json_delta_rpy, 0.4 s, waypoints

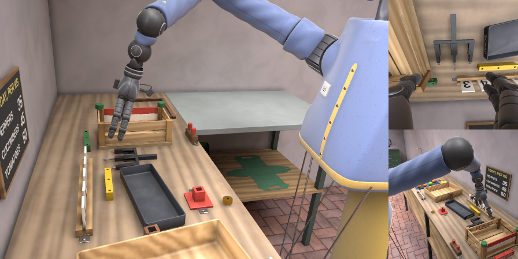R 841 -116 139, 28 5 -96, -9 100 3, 145, tips 0 -85 177, 15 83 178, -15 83 178. Base. Camera 681 945 560, -9 -92 -38, -100 8 6

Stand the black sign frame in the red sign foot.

{"arm": {"position": {"x": 12.0, "y": 7.8, "z": -98.8}, "rotation": {"roll": -0.2, "pitch": -0.3, "yaw": 0.1}, "thumb": {"thumb_x": 0.0, "thumb_y": 0.1, "thumb_z": 0.1}, "index": {"index_x": 0.0, "index_y": 0.3, "index_z": -0.1}, "middle": {"middle_x": 0.0, "middle_y": 0.3, "middle_z": -0.1}}, "base": {"forward": 0.1, "left": -0.2, "turn_left": 0.0}}
